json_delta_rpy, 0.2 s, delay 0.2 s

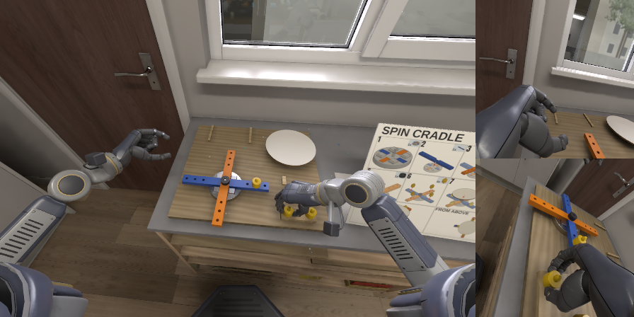R 366 -158 51, 0 0 -100, 50 87 0, 22, tips 15 29 123, 25 66 125, 7 66 125, -10 40 59, -21 40 54. L 501 217 199, 36 -77 -53, -92 -19 -36, 27, tips 15 -18 124, 15 -76 126, 6 -44 74, -10 -40 66, -22 -40 59. Base. Head 0 50. Camera 110 1 604, 65 0 -76, 0 -100 0

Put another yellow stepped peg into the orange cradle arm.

{"right": {"position": {"x": -0.1, "y": 1.5, "z": 12.4}, "grip": 0.07, "ring": {"ring_x": -0.9, "ring_y": 0.7, "ring_z": -0.3}, "little": {"little_x": -0.3, "little_y": 0.8, "little_z": -1.7}}}
